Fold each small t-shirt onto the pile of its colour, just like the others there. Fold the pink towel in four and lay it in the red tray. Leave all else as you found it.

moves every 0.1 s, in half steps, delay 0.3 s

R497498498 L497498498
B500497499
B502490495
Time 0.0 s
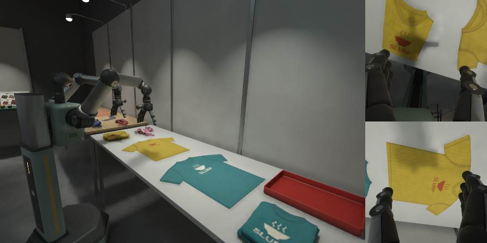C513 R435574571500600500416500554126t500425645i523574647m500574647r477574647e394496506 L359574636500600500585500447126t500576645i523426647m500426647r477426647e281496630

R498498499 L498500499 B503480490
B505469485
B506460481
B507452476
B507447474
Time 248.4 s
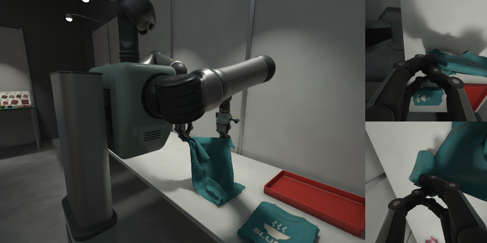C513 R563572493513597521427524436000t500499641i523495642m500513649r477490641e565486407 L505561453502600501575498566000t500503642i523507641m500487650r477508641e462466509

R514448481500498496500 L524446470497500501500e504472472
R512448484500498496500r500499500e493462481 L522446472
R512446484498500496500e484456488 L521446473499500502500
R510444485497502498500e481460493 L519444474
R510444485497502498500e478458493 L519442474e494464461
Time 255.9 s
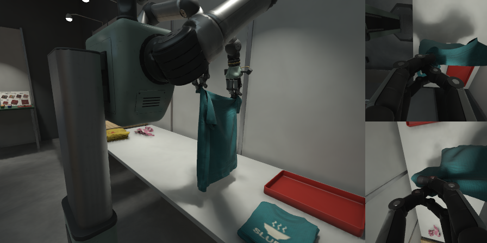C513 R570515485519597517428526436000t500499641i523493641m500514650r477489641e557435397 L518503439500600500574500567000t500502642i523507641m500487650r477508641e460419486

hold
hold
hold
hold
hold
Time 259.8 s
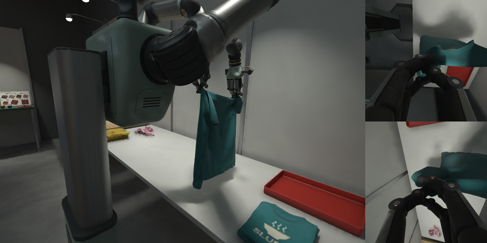C513 R570518484519597518428526436000t500499641i523493641m500514650r477489641e557436397 L517506438500600500575500567000t500502642i523507641m500487650r477508641e460420487

R475542525504498505500 L473542524
R472540525507498504500 L472540525
R471538527507498504500 L470538529
R470534529507498504500 L469536530e485516531
R468534532507498507500 L468534532e481514531
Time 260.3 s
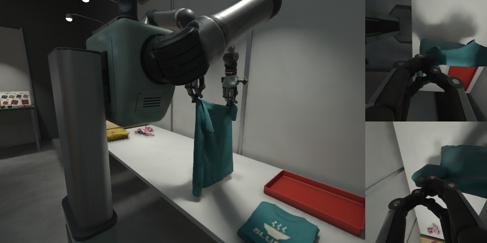C513 R565528491515596521428526436000t500499641i523493641m500514650r477489641e560443402 L512517444500600500575500567000t500502642i523507641m500487650r477508641e460426496

R468534532507496507500 L468534532
R469534530508496505500 L467534534
R469534530507498504500 L466536531
R469534530507498504500 L468534529
R469536530506498506500 L469536530
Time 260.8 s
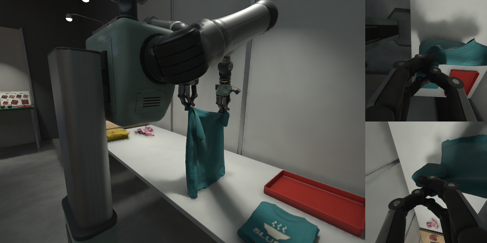C513 R557538499509596528428526435000t500499641i523493641m500514650r477489641e561451407 L504527452500600500575500567000t500502642i523507641m500487650r477508641e455431505

R472536530504498505500 L469536530
R472536530505498503500 L469536530
R470536529505498503500 L469536530e480520525
R470536529507500504500 L472536530
R470536529507500504500 L470536529
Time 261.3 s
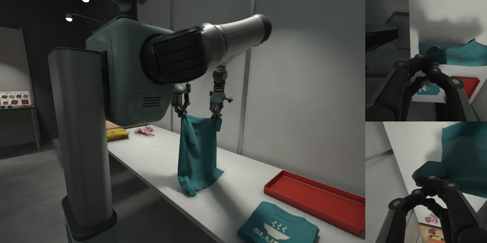C513 R549548508504594532428525435000t500499641i523493641m500514650r477489641e559459414 L496537461500600500575500567000t500502642i523507641m500487650r477508641e449437513

R470536529505498503500 L470536529500502500500
R473536528505498503500e479526529 L470536529
R472536530507498504500e481528526 L470536529
R471536527506498506500e484538525 L470536529
R471536527504498505500 L472534530
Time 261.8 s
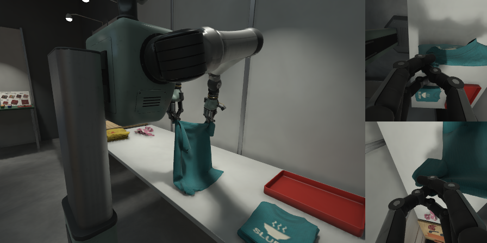C513 R540560518500593537428526436000t500499641i523493641m500514650r477489641e555466421 L488548471500600499575500566000t500502642i523507641m500487650r477508641e443444520

R474534526505498503500 L474534526
R480528521 L477528521
R484520514503500502500 L483520513
R492510505 L491510504
L498502499
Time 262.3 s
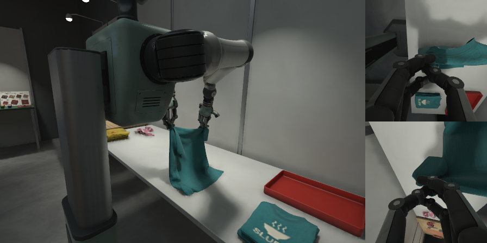C513 R534569525496591541428526436000t500499641i523493641m500514650r477489641e551475427 L481557479500600499575500566000t500502642i523507641m500487650r477508641e436452526

R500496496t500513492
hold
hold
hold
L500498496
